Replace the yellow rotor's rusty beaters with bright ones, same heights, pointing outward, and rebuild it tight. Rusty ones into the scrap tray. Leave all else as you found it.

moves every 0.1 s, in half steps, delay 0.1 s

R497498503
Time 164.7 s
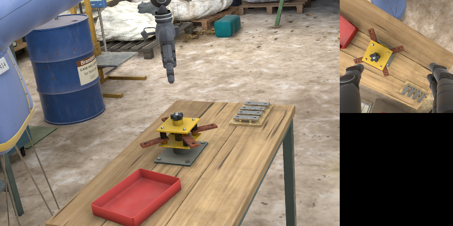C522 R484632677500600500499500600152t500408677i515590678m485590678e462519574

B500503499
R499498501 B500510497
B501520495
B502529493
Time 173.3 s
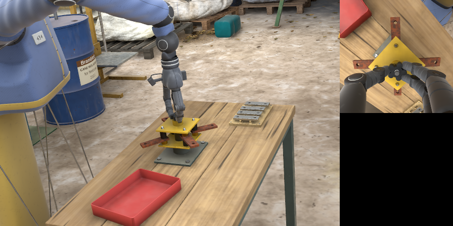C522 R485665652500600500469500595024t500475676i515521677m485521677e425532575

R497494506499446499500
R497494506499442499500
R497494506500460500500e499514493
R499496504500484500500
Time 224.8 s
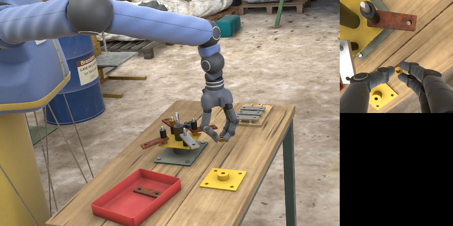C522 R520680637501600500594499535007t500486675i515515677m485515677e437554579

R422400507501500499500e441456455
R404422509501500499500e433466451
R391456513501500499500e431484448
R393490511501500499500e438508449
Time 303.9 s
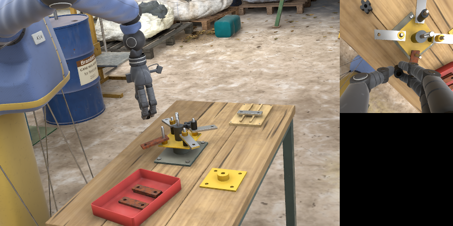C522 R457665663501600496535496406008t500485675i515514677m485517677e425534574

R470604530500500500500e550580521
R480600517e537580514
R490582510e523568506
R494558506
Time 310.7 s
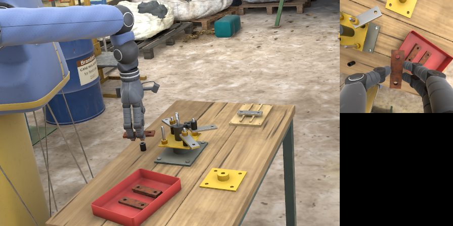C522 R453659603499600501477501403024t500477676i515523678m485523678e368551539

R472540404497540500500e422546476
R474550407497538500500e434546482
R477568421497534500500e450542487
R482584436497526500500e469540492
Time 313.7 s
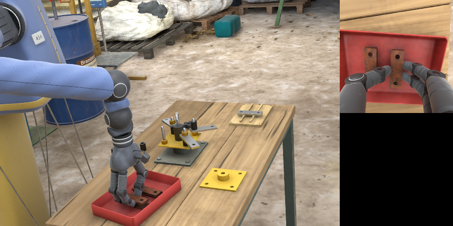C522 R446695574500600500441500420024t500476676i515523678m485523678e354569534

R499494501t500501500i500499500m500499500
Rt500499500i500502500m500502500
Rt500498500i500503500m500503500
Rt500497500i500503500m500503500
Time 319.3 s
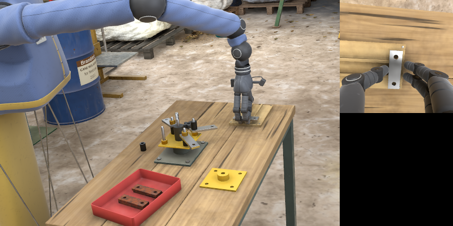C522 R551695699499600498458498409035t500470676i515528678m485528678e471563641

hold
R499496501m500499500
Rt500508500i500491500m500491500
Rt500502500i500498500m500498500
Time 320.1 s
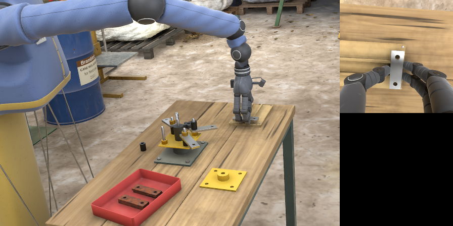C522 R551696699500600500458500409025t500476675i515524677m485523677e471564639

R499486501t500518493i500485495m500485495
R499468501t500518494i500484495
R492438497500498500500
R482408493500496500500
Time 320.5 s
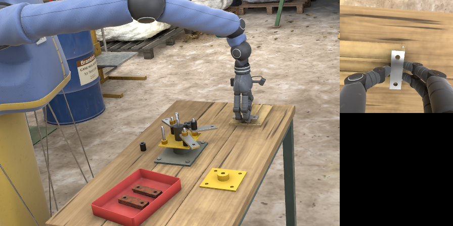C522 R551691699500600500458500409024t500476675i515523677m485523677e470559637

R467392484500492500500
R449396475499488501500
R435408463499484501500
R425420456499480501500
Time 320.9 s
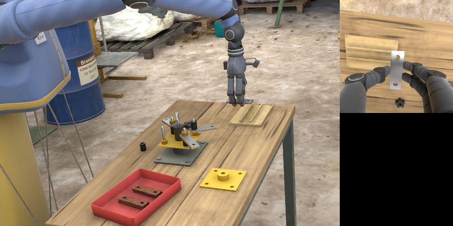C522 R543670694501600500465500406024t500476676i515523677m485523677e463543625

R417432451500478503500
R409442449500476503500
R407454446500476503500e443458421
R404462446500476503500e441464421
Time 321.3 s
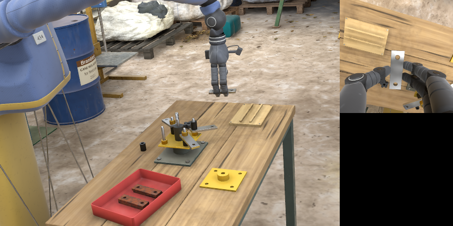C522 R527658684501600500479500402024t500476676i515523677m485523677e454535611

R402470445500476503500e438474421
R401476444500474503500e436482422
R400484442500474503500e432484424
R400490442500474503500
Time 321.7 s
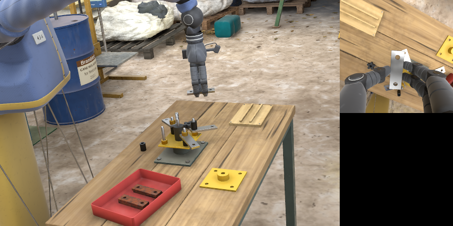C522 R504651670501600500500500400024t500476676i515523677m485523677e436526589

R400496442500474503500
R401502444500474503500
R401512444500474503500
R401522444499476501500e429518435
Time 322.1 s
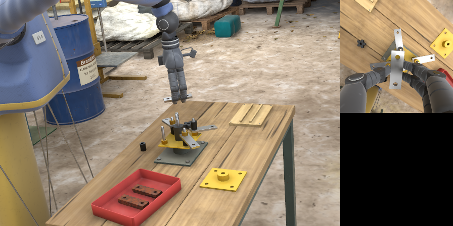C522 R483651656501600500519500402024t500476676i515523677m485523677e420527573

R411538451499478501500e439526442
R425556459500480503500e455538452
R452560475500488503500
R479550490499496501500
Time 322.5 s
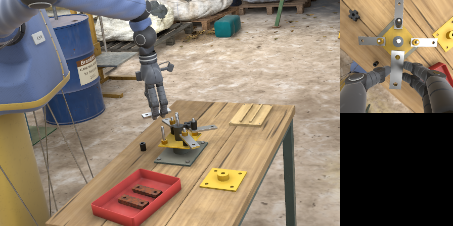C522 R465662645500600500534500406024t500476676i515523677m485523677e410533563

R496528501
R499508504
hold
hold
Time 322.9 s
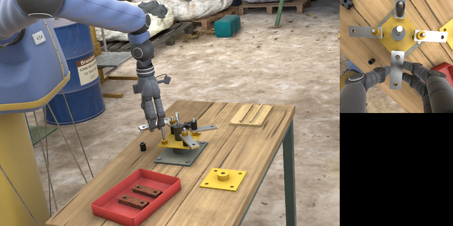C522 R464667645500600500535500406024t500476676i515523677m485523677e412536563

hold
R496500501500500497500
R494504503500498492500
R494510503
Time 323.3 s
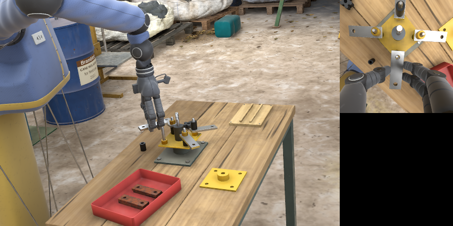C522 R464668645501600500535499406024t500476676i515523677m485523677e410537561

R496516501
R499512501
hold
hold
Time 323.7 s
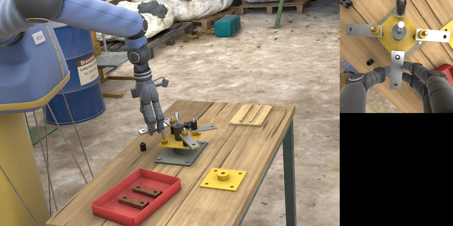C522 R463671645503600500536499407024t500476676i515523677m485523677e411539561

R500508503
R499524501e503534492
R499538501e504556487
R499546501e506554489
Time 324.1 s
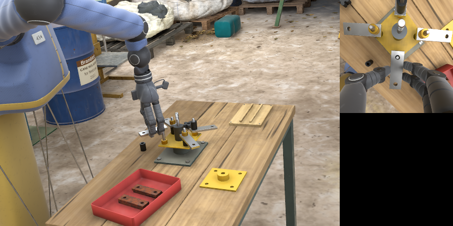C522 R463675644503600500536499407024t500476676i515523677m485523677e412545560

R499538501
R499524501
R497508503
hold
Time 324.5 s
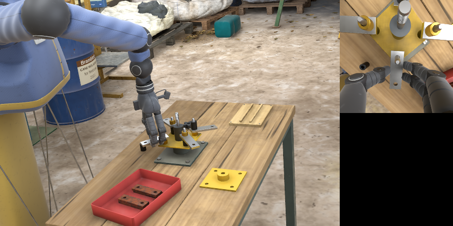C522 R463682644503600500536499407024t500476676i515523677m485523677e413549560

hold
Rt500509497i500492498m500492498
Rt500501500i500499500m500499500
Rt500499500i500501500m500501500
Rt500498500i500503500m500503500
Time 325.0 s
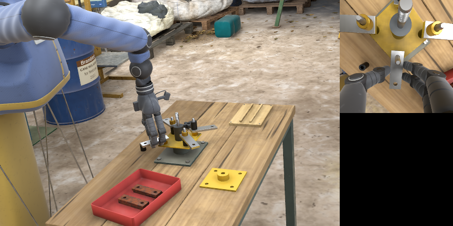C522 R463683644503600500536499407027t500474676i515524678m485524678e413549560

Rt500497500i500504500m500504500
hold
hold
R499480504t500498500m500502500
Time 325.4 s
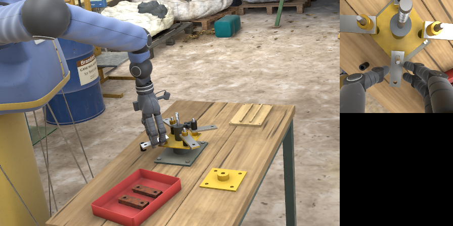C522 R463682644504600500536499407034t500472676i515528678m485528678e413549560

R497460506t500498500i500501500
R489434520i500501500
R480416540500500503500i500501500m500501500e497452511
R465430567t500499500i500501500e521452530
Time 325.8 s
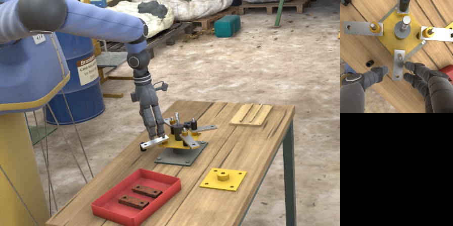C522 R462672647504600500536499407036t500470676i515529678m485529678e412545560

R455462588499502504500
R453512589
R458558576500500506500
R472586551501500504500e558560530
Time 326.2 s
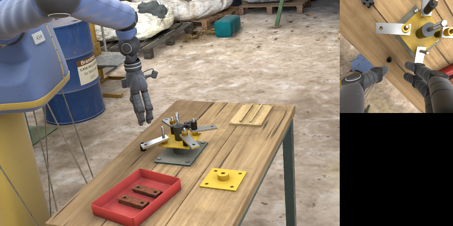C522 R452671666501600499535499406038t500469676i515529678m485529678e426541572

R483594528e542566520
R490574513e523556506
R494544506e506538494
R497518503
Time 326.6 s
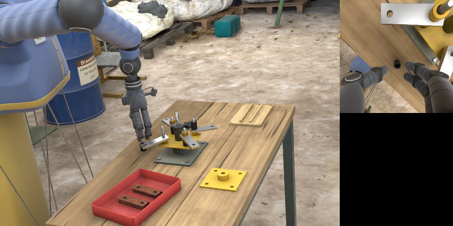C522 R450688669500600500535500406038t500469676i515529678m485529678e433552576

hold
hold
hold
R499508501t500501500i500499500
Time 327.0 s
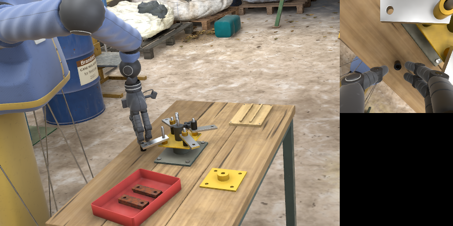C522 R449688669500600500535500406038t500469676i515529678m485529678e433553576

R499518501t500506499i500495499m500496499
R499524501t500503500i500496500m500497500
R499526501t500505499i500496499m500496499
R497526503t500511497i500491498m500490498
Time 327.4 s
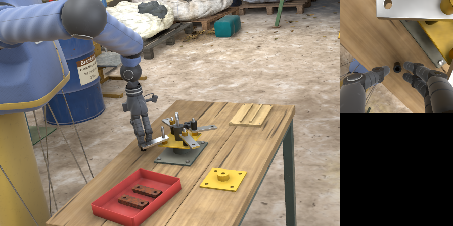C522 R449693669500600500535500406031t500473676i515526678m485527678e434556576

R499524504t500501500i500499500m500499500
R497514503t500505499i500495499m500496499
Rt500494502i500504501m500504501
Ri500503501
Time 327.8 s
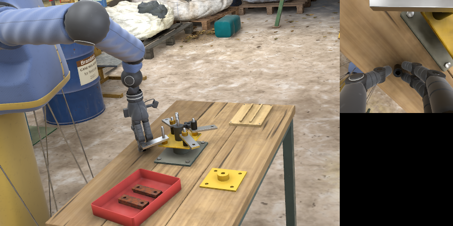C522 R449697669500600500535500406021t500478675i515521677m485522677e435560576

Rm500503501
Rt500503501i500497501m500498501
R500498503t500511500i500489500m500490500
Rt500511500m500489500
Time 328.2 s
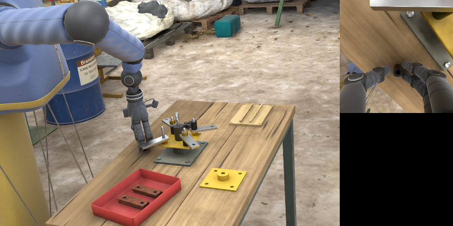C522 R449697669500600500535500406022t500478677i515521678m485522678e435560576

Rt500503499i500497499m500498500
Rt500508497i500494498m500494498
Rt500515493i500489495m500489495
R499494501t500519491i500485494m500485494
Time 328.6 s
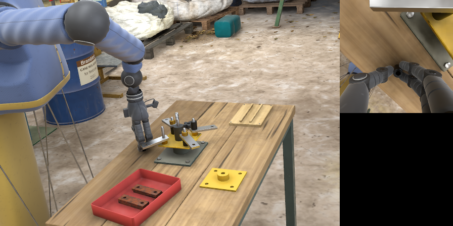C522 R449697669500600500535500406009t500485675i515515677m485516677e435560576

R499478501t500517492
R499458501t500517492i500486494m500485494e487468493
R503424500e477444489
R510396493e465428484
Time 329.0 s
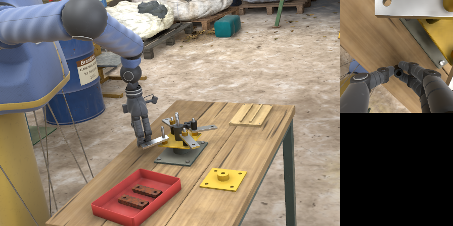C522 R450689669500600500535500406007t500486675i515514677m485516677e433553575

R521384482e452422477
R532386470497500500500
R548398455496500499500
R562418441494500500500
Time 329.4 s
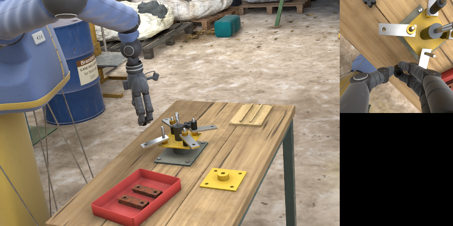C522 R457665662501600499535498406007t500486675i515514677m485516677e422537570

R571454432494500500500e465476482
R571488432494500500500e482496487
R545516458496500499500e496516490
R516530487e507520499
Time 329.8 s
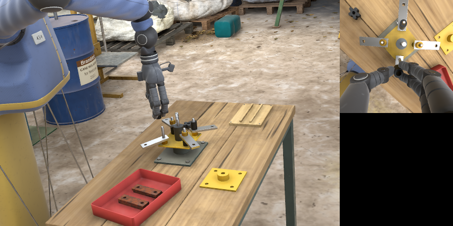C522 R471661649501600496535496406007t500486675i515514677m485516677e417535567

R499524501e508516503
Re501508499
hold
hold
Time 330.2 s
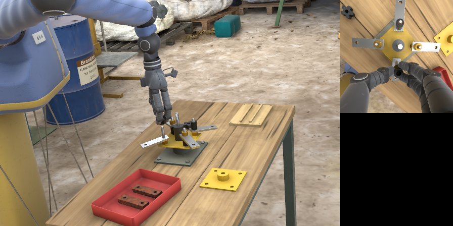C522 R471664649501600496535495406007t500486675i515514677m485516677e419536568

R500504503
R500510503
R500516503
R497518503
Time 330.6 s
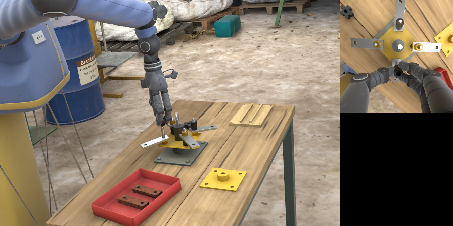C522 R471666649502600496535495406007t500486675i515514677m485516677e419538568

R497510503
hold
hold
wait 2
R499516501
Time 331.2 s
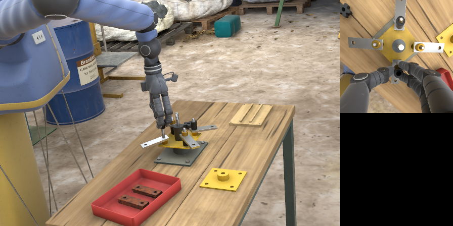C522 R471668649502600496535495406007t500486675i515514677m485516677e420539568

R499536501
R499542501
R499534501
R499520501
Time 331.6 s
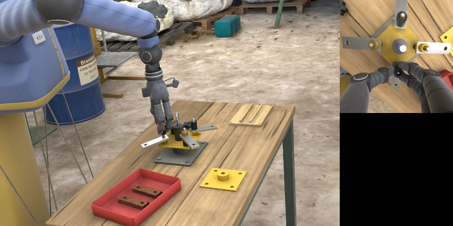C522 R471676649501600496535495406007t500485675i515514677m485516677e422544568

hold
hold
hold
hold
